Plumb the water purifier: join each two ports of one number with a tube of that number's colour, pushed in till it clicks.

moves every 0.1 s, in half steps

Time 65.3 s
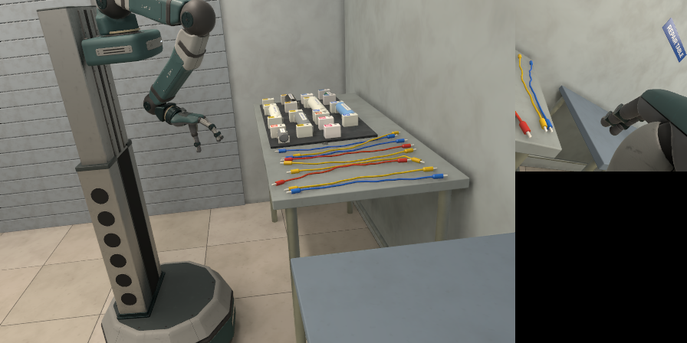C523 R449605563541588477572453449096t515488623i521606624m504606625e457509552

hold
Rm500498500
Ri498500500m500481499
Ri496500500m500456485
Ri495500500m501446462
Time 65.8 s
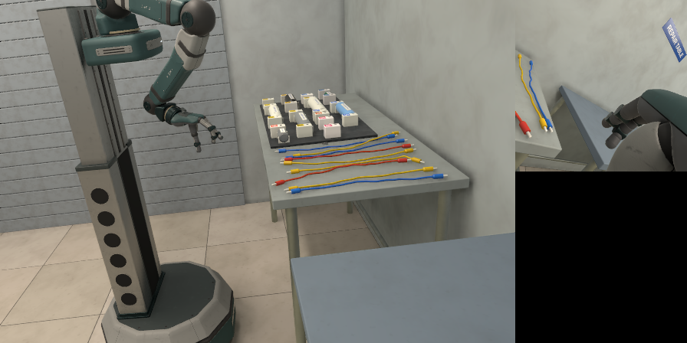C523 R449605563541588477572453449085t515488623i518605624m504571617e457509552

Rm502460457
Ri498500500m502483470
Rm501496488
Rm500499494
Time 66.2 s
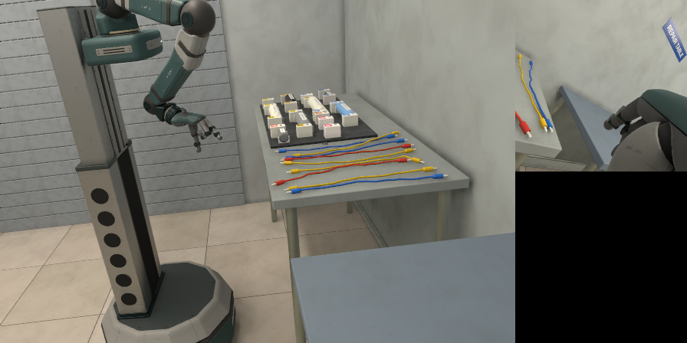C523 R449605563541588477572453449072t515488623i516605624m506544579e457509552

Rm500500495
R500502500
R500510500e500510500
R500520500e500520500
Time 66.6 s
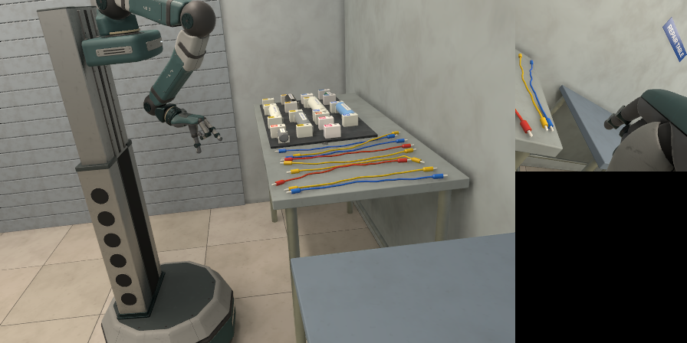C523 R449606563541588477572453449072t515488623i516606624m506544574e457509553

R500528500e500530500
R500536500e500538500
R500546500e500546500
R500556500e498554500
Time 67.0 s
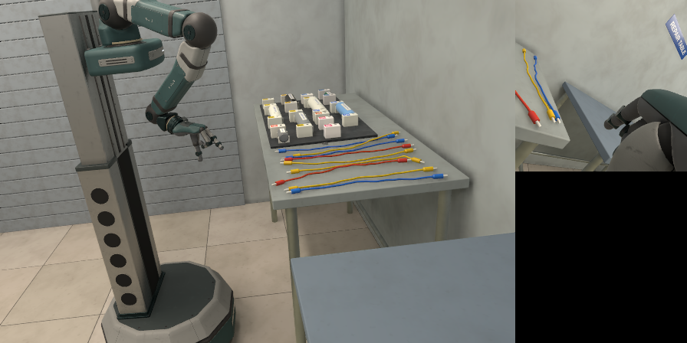C523 R449615563541588477572453449072t515488623i516606624m506544574e457517553

R500556500e498554500
R500548500e500548500
R500546500e500546500
R500546500e500546500
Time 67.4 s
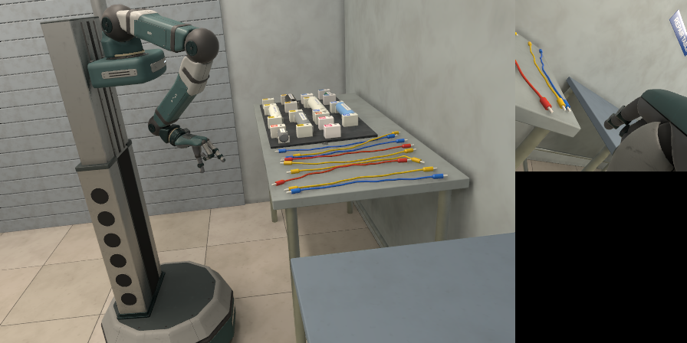C523 R449625563541588477572453449072t515488623i516606624m506544574e457528553

R500548500e500546500
R500544500e500544500
R500540500e500540500
R500538500e500538500
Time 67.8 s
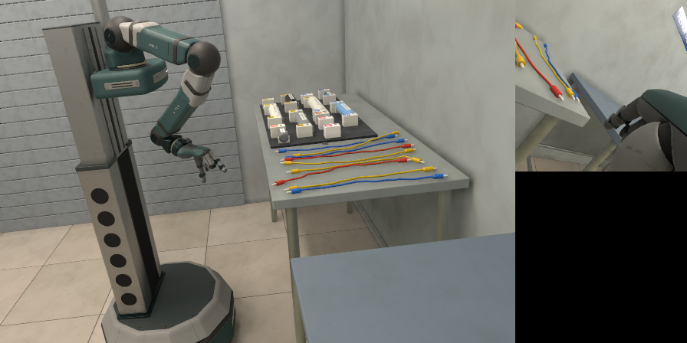C523 R449634563541588477572453449072t515488623i516606624m506544574e457537553

R500538500e500538500
R500536500e500536500
R500534500e500534500
R500534500e500534500
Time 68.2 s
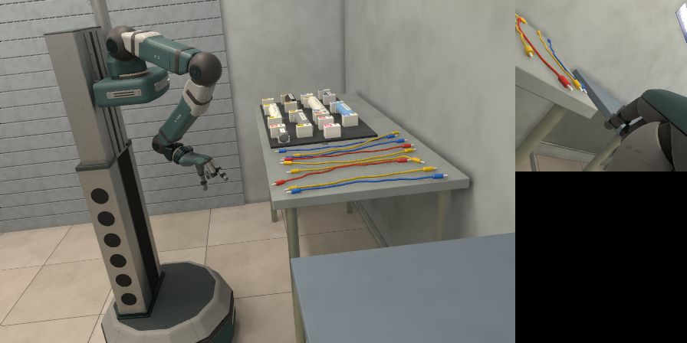C523 R449641563541588477572453449072t515488623i516606624m506544574e457544553

R500534500e500536500
R500538500e500540500
R500542500e500542500
R500544500e500544500
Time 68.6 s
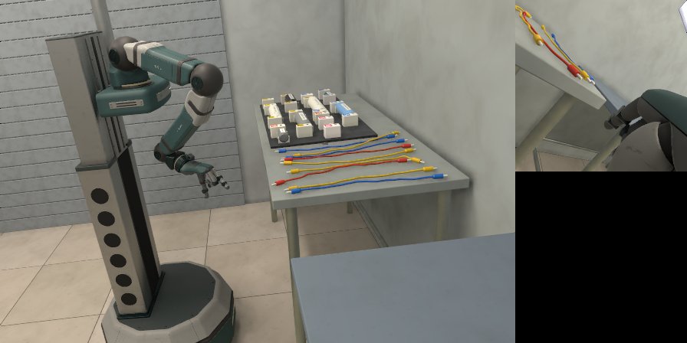C523 R449650563541588477572453449072t515488623i516606624m506544574e457552553

R500542500e500542500
R500540500e500540500
R500538500e500540500
R500542500e500542500
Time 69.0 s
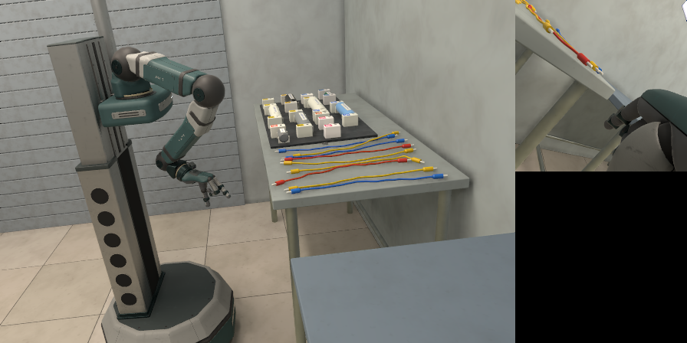C523 R449658563541588477572453449072t515488623i516606624m506544574e457561553

R500542500e500542500
R500540500e500540500
R500534500e502536500
R500528500e502530498
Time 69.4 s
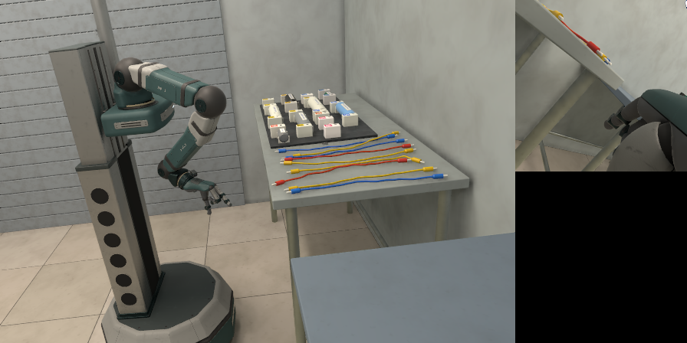C523 R449666563541588477572453449072t515488623i516606624m506544574e457569553

R500518500e502520500
hold
hold
hold
hold
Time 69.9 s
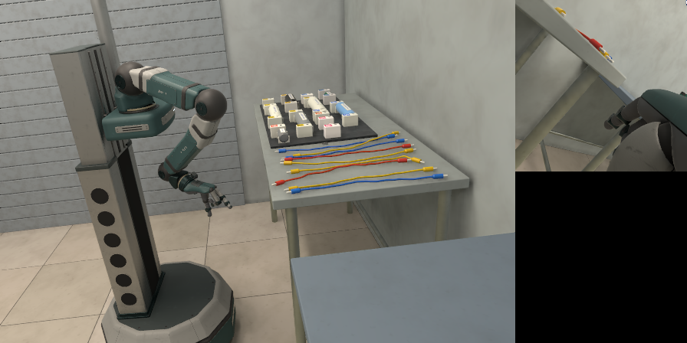C523 R449667563541588477572453449072t515488623i516606624m506544574e457571552

hold
B500500503
B501500510
B502500521
B503500534
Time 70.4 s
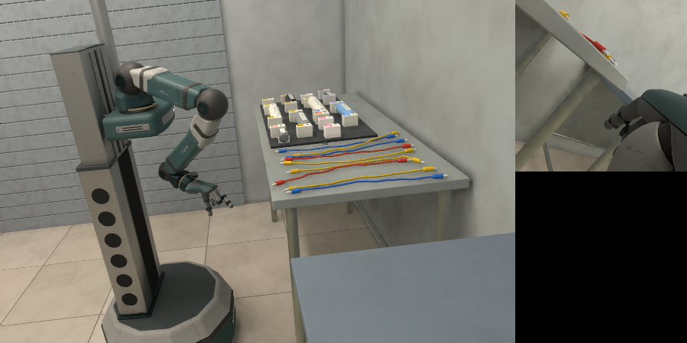C523 R450667565542588478573453451072t515488623i516606624m506544574e459571555

B504500545
B505500555
R500500502 B505500563
B506500571
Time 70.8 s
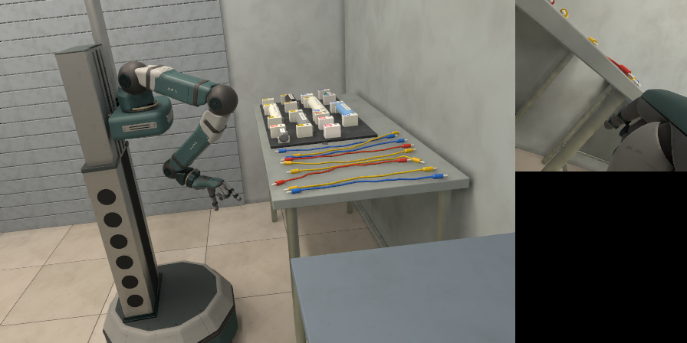C523 R456667577545588485580453462072t515488623i516606624m506544574e466571568

B506500576
B507501581
B507501583
R500500500500500500500 B507501584
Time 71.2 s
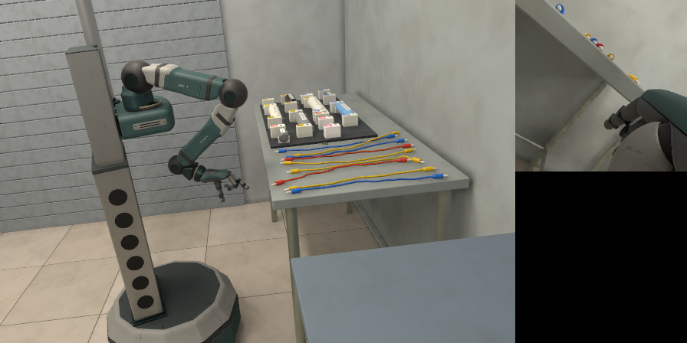C523 R461667597547588495586453481072t515488623i516606624m506544574e473571590

B507501583
B507501580
B507501576
B506501570
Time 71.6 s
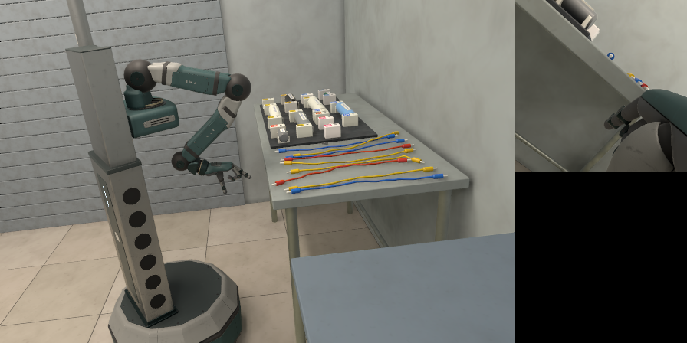C523 R462667617547588506588453501072t515488623i516606624m506544574e475571614

B505500563
B504500554
B504500545
B503500534
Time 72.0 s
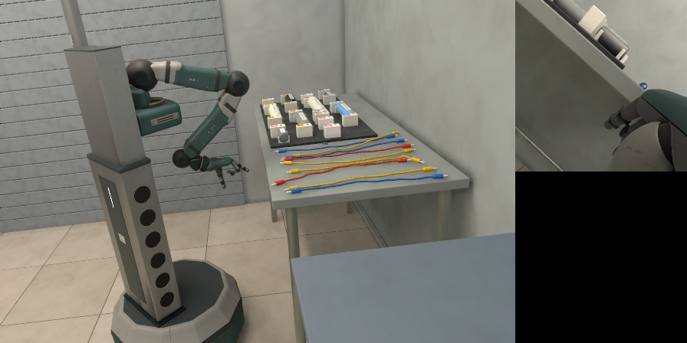C523 R460667632546588513587453515072t515488623i516606624m506544574e473571630

B502500522
B501500511
R500500498 B507500505
B520500506
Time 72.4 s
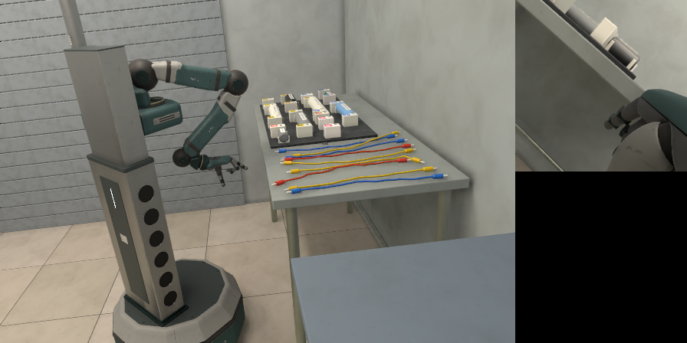C523 R459667636545588515586453519072t515488623i516606624m506544574e472571635

R502502502 B533501510
B536501512
B526500507
hold
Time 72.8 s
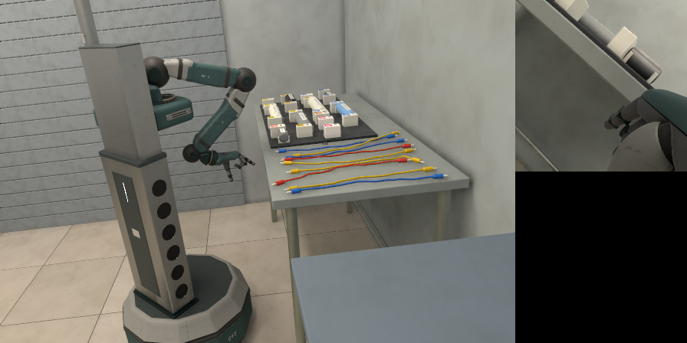C523 R467668648544588516586453522072t515488623i516606624m506544574e480571647

B502500500
hold
B503500502
B504500502
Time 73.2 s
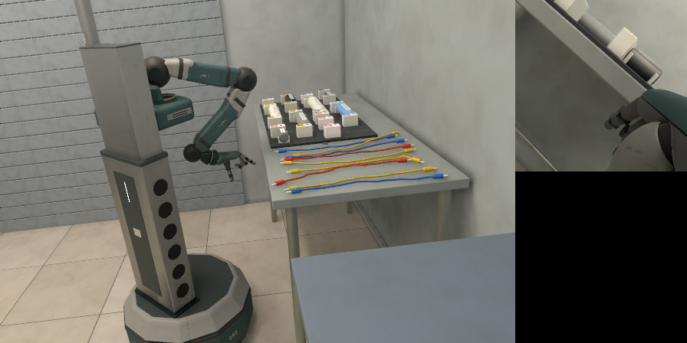C523 R467668648544588517586453522072t515488623i516606624m506544574e480571648

B506500502
B506500502
B507500503
B508500503
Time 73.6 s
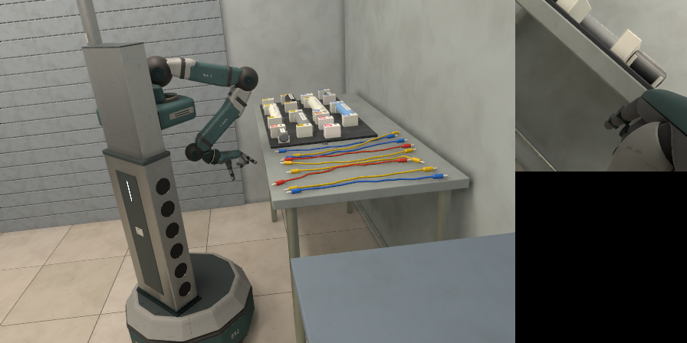C523 R469668650544588517585453522072t515488623i516606624m506544574e482571650

B509500503
B509500503
B510500503
B510500504
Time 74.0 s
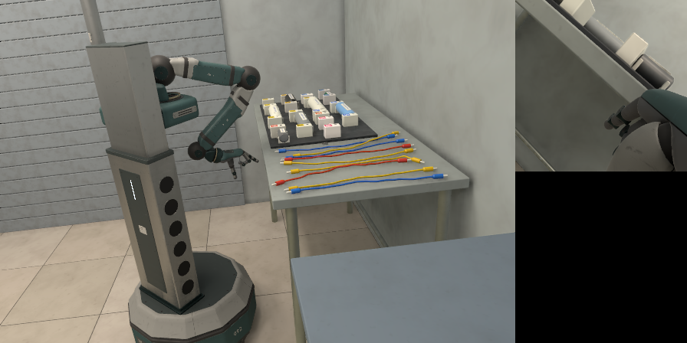C523 R471667654544588517585453523072t515488623i516606624m506544574e484571654

B511500504
B511500504
B512500503
B511500503
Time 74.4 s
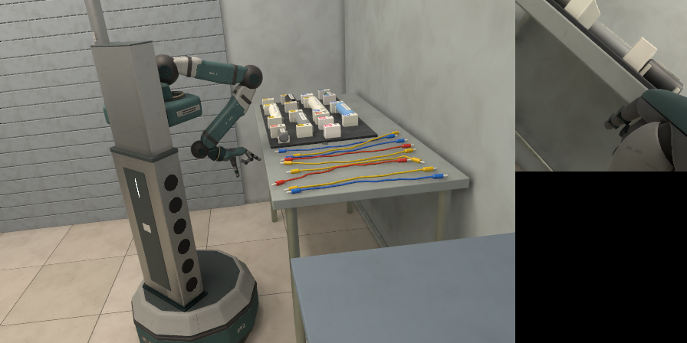C523 R473668658544588518585453524072t515488623i516606624m506544574e486571658

B511500504
B511500504
B511500504
B511500503
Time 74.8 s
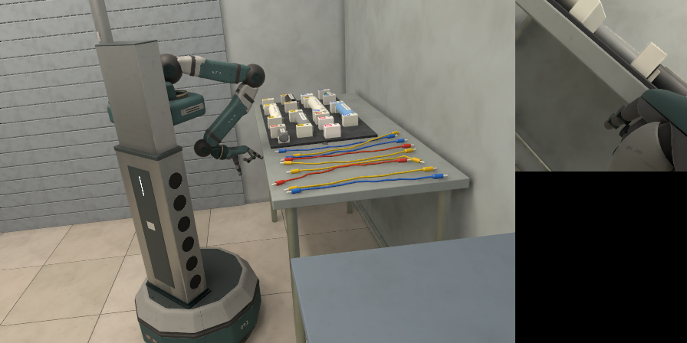C523 R476668663544588518585453525072t515488623i516606624m506544574e489571663

B510500503
B510500503
B509500503
B508500503
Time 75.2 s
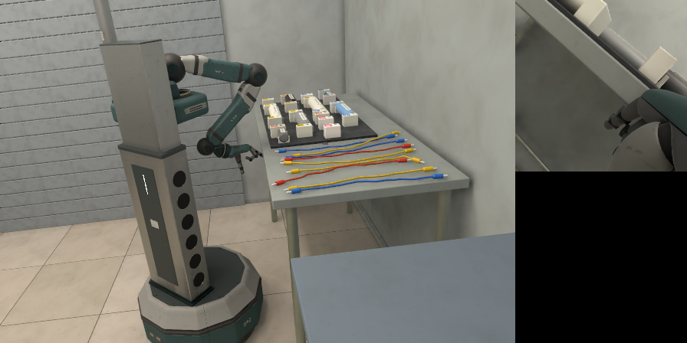C523 R478668666544588519584453525072t515488623i516606624m506544574e491571667

B507500503
B506500502
B506500502
B505500501
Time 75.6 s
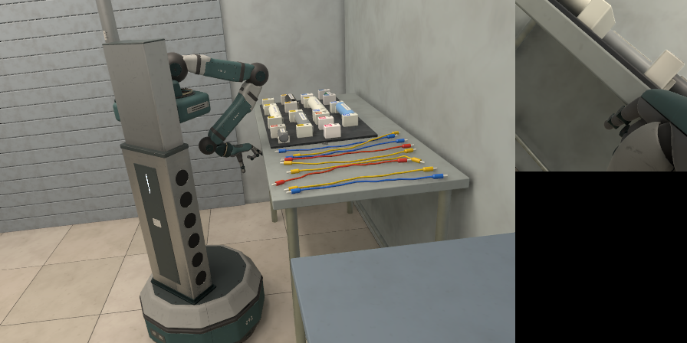C523 R479668669544588519584453526072t515488623i516606624m506544574e492571669

hold
B502500501
hold
hold
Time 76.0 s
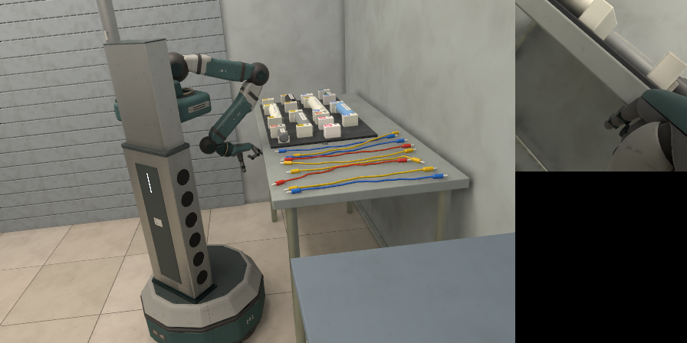C523 R480667670543588519584453526072t515488623i516606624m506544574e493571670

B501500500
B502500500
B503500501
B504500501
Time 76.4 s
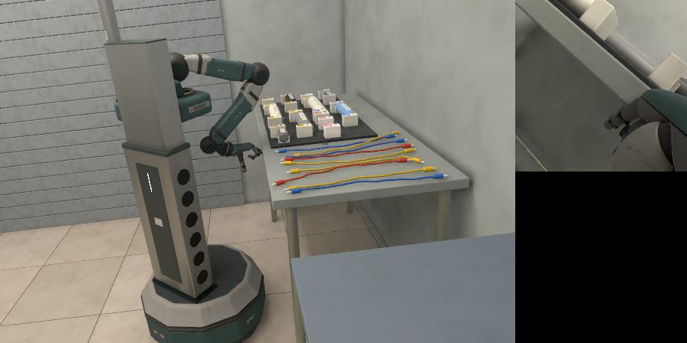C523 R480668671543588519584453526072t515488623i516606624m506544574e493571671

B505500502
B505500502
B505500502
B505500501
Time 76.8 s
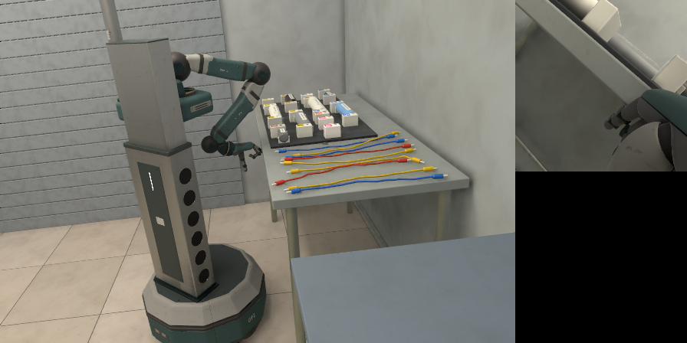C523 R481668673543588519584453527072t515488623i516606624m506544574e494571673

B505500501
B504500501
B504500502
hold
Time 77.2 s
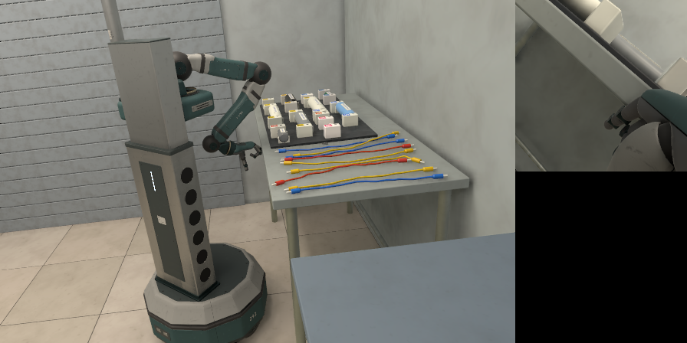C523 R482668674543588519584453527072t515488623i516606624m506544574e495571675

B502500501
hold
hold
hold
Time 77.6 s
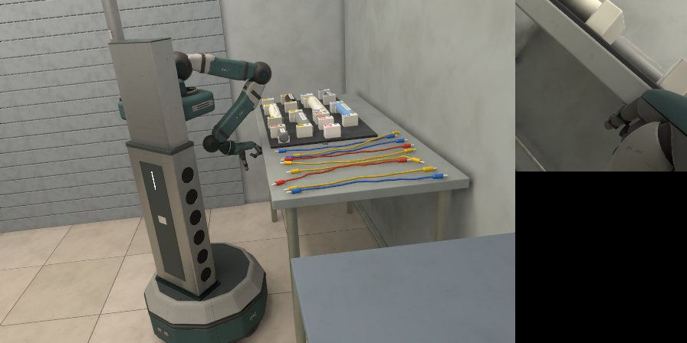C523 R482668675543588520584453527072t515488623i515605624m506544574e495571675

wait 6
Ri499501500
hold
hold
Ri500501500
hold
hold
hold
Ri501502499
hold
hold
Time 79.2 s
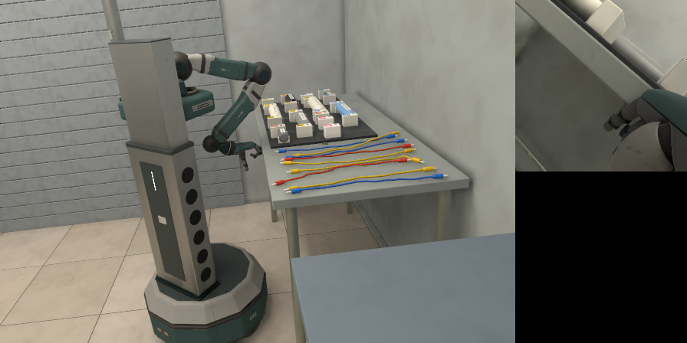C523 R482668675543588519584453527070t515488623i515602625m506544574e495572675

Ri500505499
Ri500506498
hold
Ri501505498
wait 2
Ri501506497
Ri501505498
hold
Ri500505498
Ri500503499
Ri500502499
Ri501501500
Ri501501500
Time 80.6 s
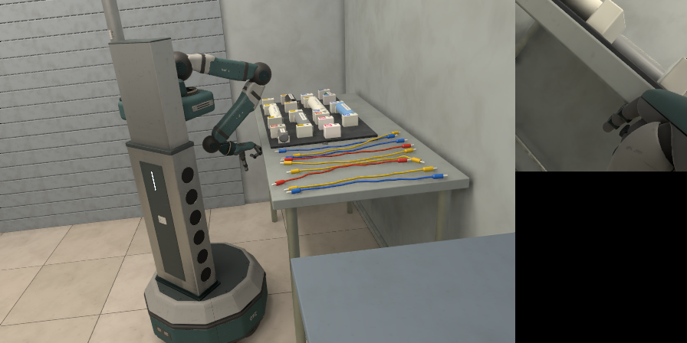C523 R482668675543588520584453527069t515488623i515600625m506544574e495572675

Ri501501500
Ri501500500
hold
Ri500500499
Ri499500500
hold
Ri499501500
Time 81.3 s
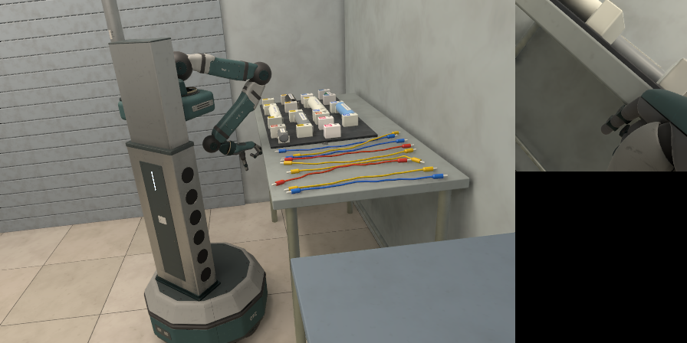C523 R482668675543588520584453527068t515488623i516597626m506544574e495572675

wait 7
Ri500501500
Ri501500500
Ri500499500
Ri500499500
Ri500501500
hold
hold
hold
Ri499506499
Ri499508498
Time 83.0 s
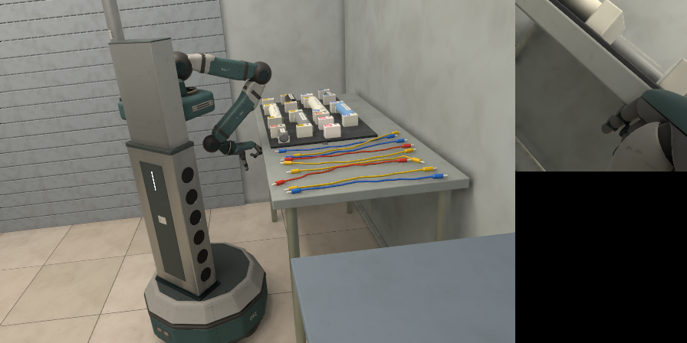C523 R482668675543588520584453527069t515488623i515600625m506544574e495571675

Ri500507498
hold
Ri500503499
Ri500503499
hold
R499498504500498500500t500511501i500494501
R492498515500492500500t500516502i500489502
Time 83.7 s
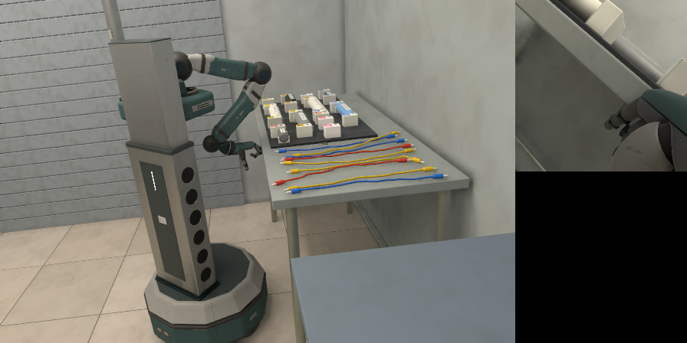C523 R482668675543588520584453527068t515491624i515603625m506544574e495571676

R483496531500484500500t500514501i500486501
R468492552498474502500t500511500i500488500
R456490566499466504500t500510500i500489500
R449486575499462504500t500512500i500489500
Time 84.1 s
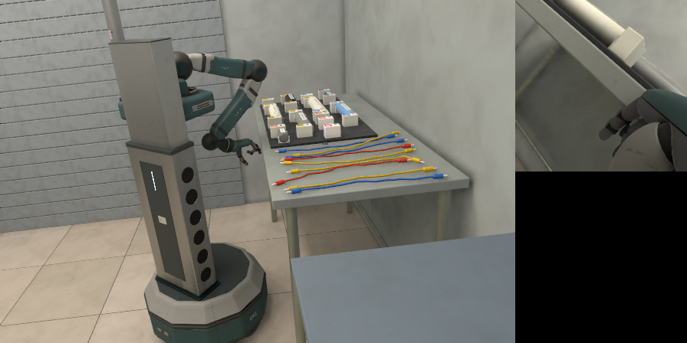C523 R476666685539589525579454541042t515508625i515586626m506544574e490570688

R449480575498462502500t500511500i500489500
R452470579498462502500t500501500i500497500
R457462582498464502500t501512498i501487498m500500498
R465452585500468502500t500502500i500497500m500500501
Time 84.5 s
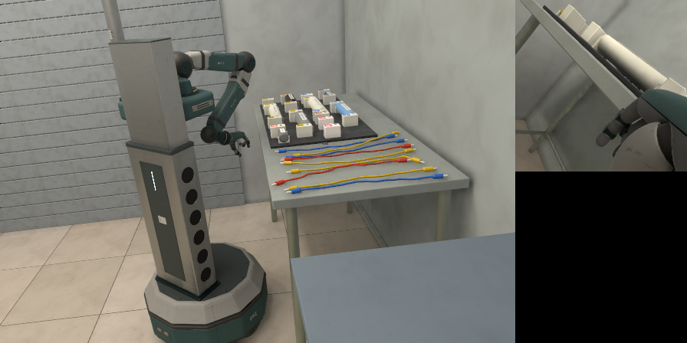C523 R467661701529590533566456561027t515517625i516575625m506544574e478561706

R476442587500472502500t500499500m500500501
R485434585500476502500t499498500m500500501
R491430582498480500500
R497428580498484500500
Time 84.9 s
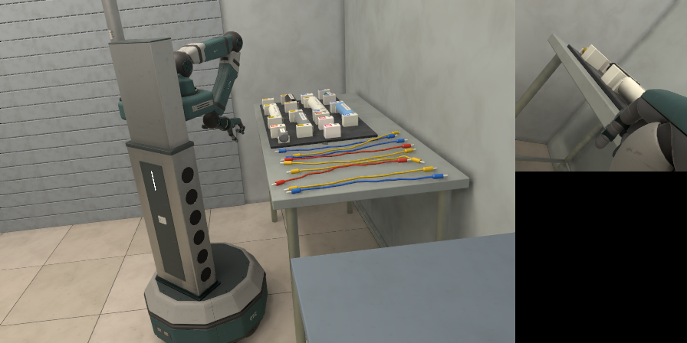C523 R463648718523590537555457572025t515519624i515574626m506543574e466538715

R501424579500486500500
R504420574500490502500
R509418571498492502500
R514416565496494503500
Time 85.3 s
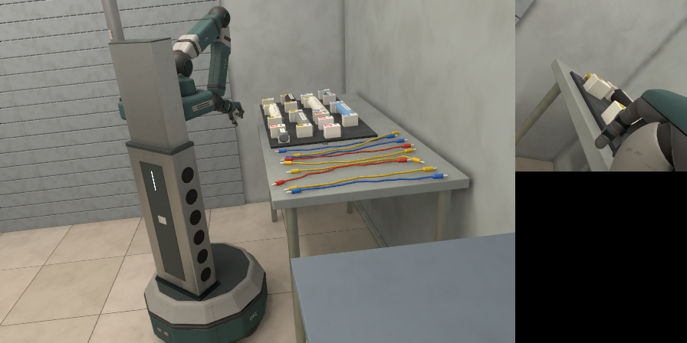C523 R464632733519591538549458576025t515519624i515574626m506543574e455511711

R521414557
R534410547496502503500
R548410535494506503500
R561416514493512505500
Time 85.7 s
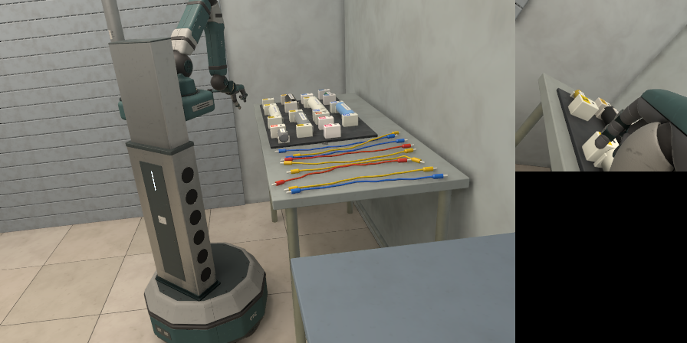C523 R470614743517592535550461577025t515519624i515574626m506543574e447489695

R572424496493516505500
R580434479493520505500
R583442464491522506500
R583448450491524506500
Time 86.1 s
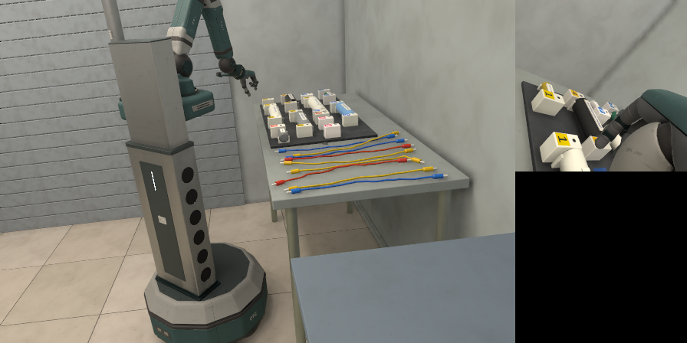C523 R485600740517595528562468572025t515519624i515574626m506543574e443477678

R582452442491524506500
R576458433493524505500
R574460429493526507500
R571460424493526507500
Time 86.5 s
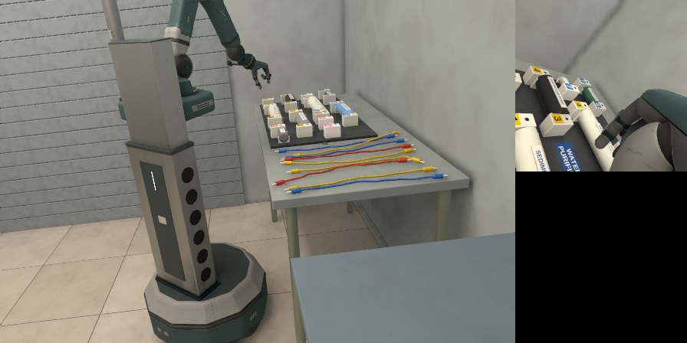C523 R501591728517597520574475562025t515519624i515574626m506543574e439472666

R566462422493524507500
R554470431495520505500
R540478447494516503500
R521490468496508503500
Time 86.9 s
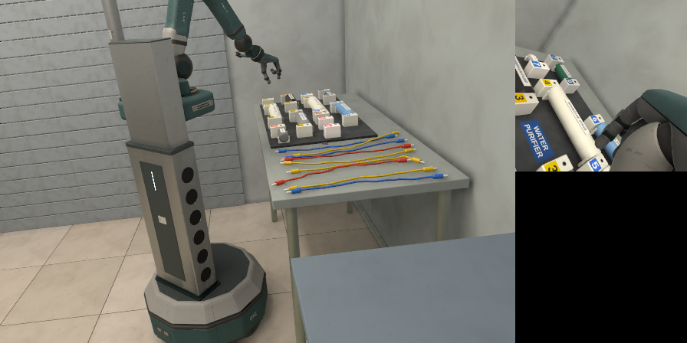C523 R511585714515598514584480551025t515519624i515574626m506543574e436470659

hold
R503500495
hold
hold
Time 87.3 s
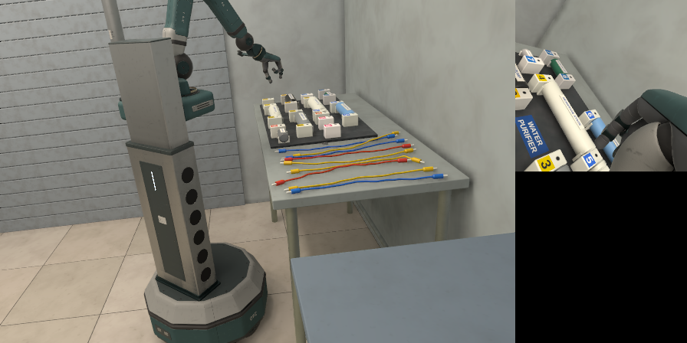C523 R512584713514598513584481550025t515519624i515574626m506543574e436470658

hold
B504500498
B515500493
B531500486
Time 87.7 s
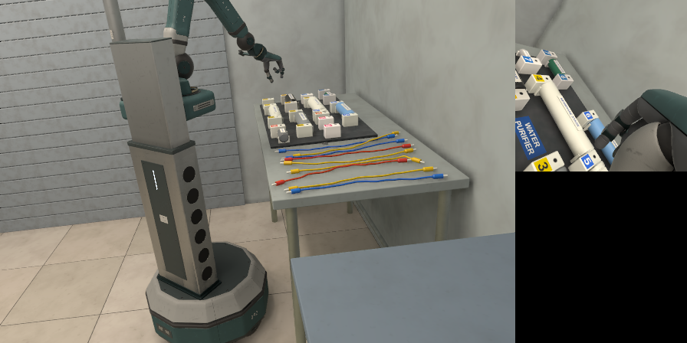C523 R515584714515598513585480549025t515519624i515574626m506543574e437470659

B546499479
B556499474
R502502500500500500500 B561498472
B561499473
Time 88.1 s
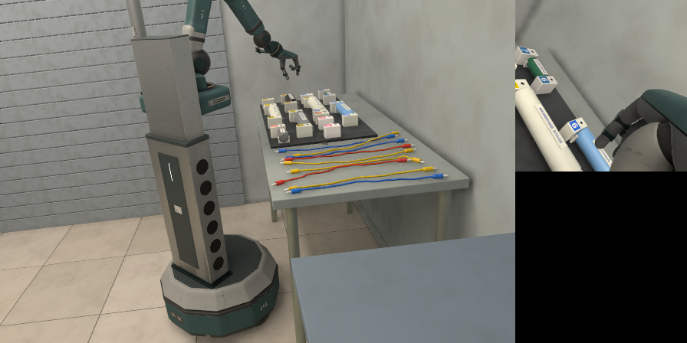C523 R535584724516598512588481543025t515519624i515574626m506543574e452470674

B556499475
B546499480
B534499483
R498498498 B519500492
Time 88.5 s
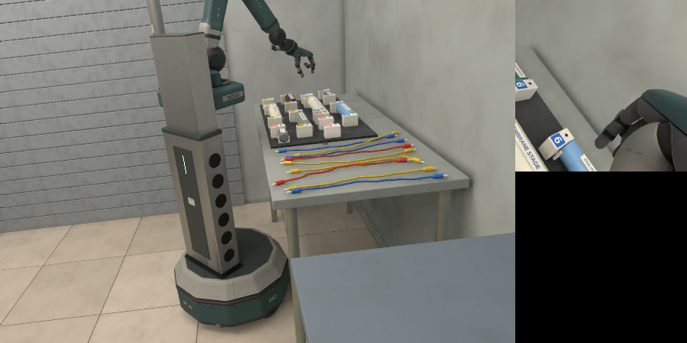C523 R551585731516598511591481538025t515519624i515574626m506543574e467470686

B506500495
B501500487
B503500471
R502500500 B507500456
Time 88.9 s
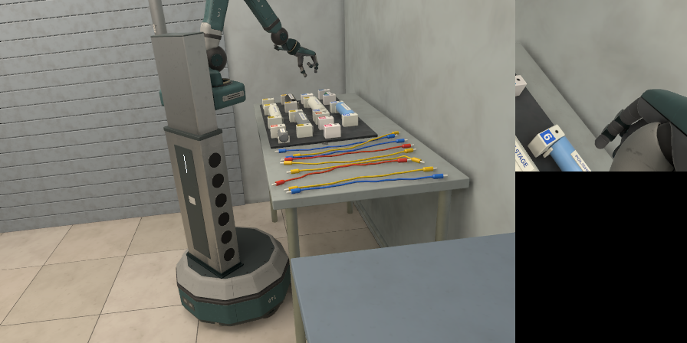C523 R555584725517598510592480533025t515519624i515574626m506543574e469470687

R504502501 B509499443
B510499433
B510499427
R502500498 B511499423
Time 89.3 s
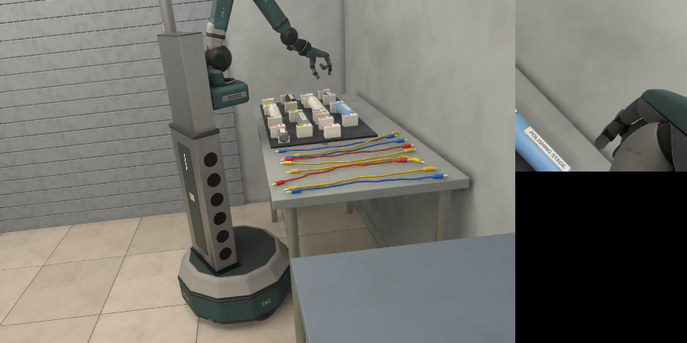C523 R567584704519598506597481515025t515519624i515574626m506543574e475470683

B511499422
B511499423
B511499429
B510499436
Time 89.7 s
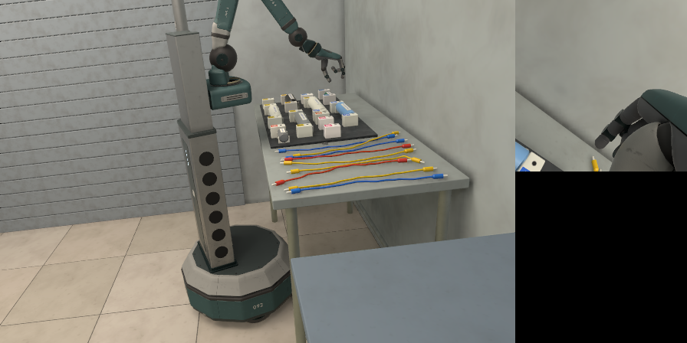C523 R576584679520598502598481494025t515519624i515574626m506543574e481470677

R500500500 B508499448
B506499460
R498498500 B504500475
B501500489
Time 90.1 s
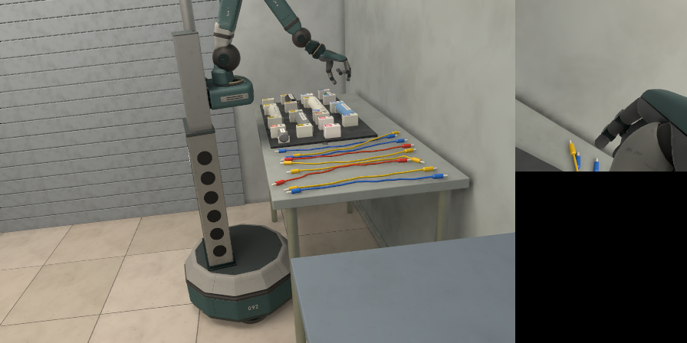C523 R578584666520598500597481484025t515519624i515574626m506543574e484470674

R500500502
hold
hold
hold
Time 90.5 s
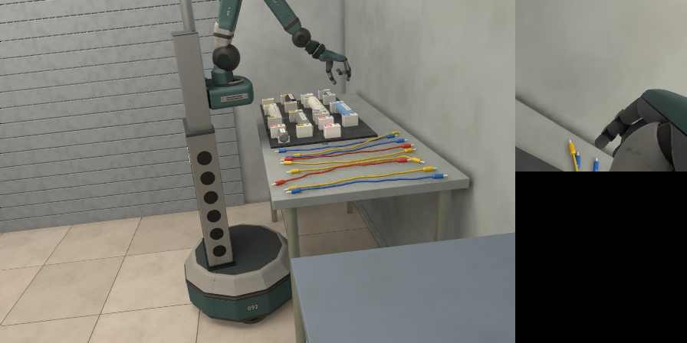C523 R578584666520598500597481484025t515519624i515574626m506543574e484470674

R514500461508516497500t500505501i500494500
R528500421515532492500
R539500388518544489500t500505500i500494500
R541502376520546487500t500504499i500496499
